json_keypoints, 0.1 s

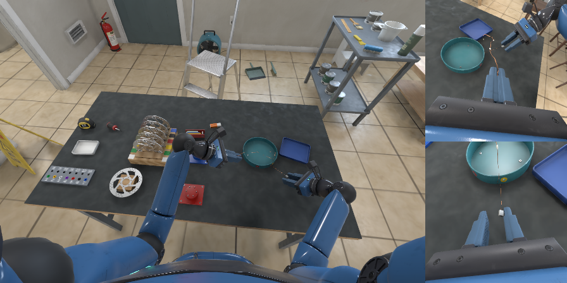R 473 -317 847, 54 47 -70, 66 -75 0, 30. L 479 -77 997, 14 -82 -55, -98 -20 5, 2. Base. Camera 103 3 1611, 59 2 -81, 4 -100 0
{"right": {"points": [408.3, -373.7, 931.0, 456.3, -298.5, 847.0, 489.0, -335.8, 847.0]}, "left": {"points": [462.2, 21.4, 1063.5, 468.4, -79.3, 997.7, 490.0, -74.9, 996.7]}, "base": [0.0, 0.0, 0.000]}

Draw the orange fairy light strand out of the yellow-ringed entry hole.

{"right": {"points": [412.0, -391.1, 936.4, 456.8, -304.6, 862.1, 493.3, -338.3, 861.4]}, "left": {"points": [480.0, 32.9, 1065.1, 482.0, -71.7, 1005.3, 501.3, -67.1, 1001.4]}, "base": [0.1, 0.0, 0.000]}
